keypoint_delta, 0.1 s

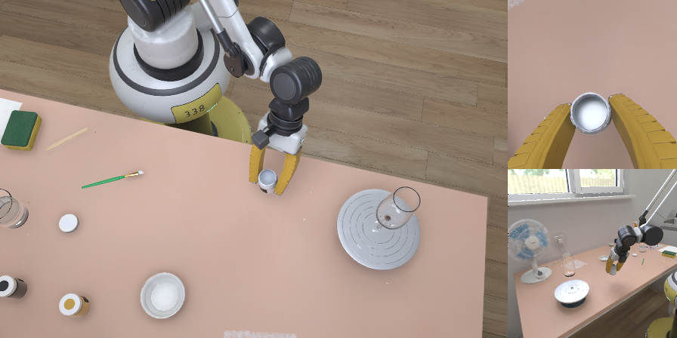R 29 880 335, -18 89 -42, -88 5 47, 40. Camera 971, 0 92 39, 100 0 0

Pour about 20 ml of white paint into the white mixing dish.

R462496457501502509515506507
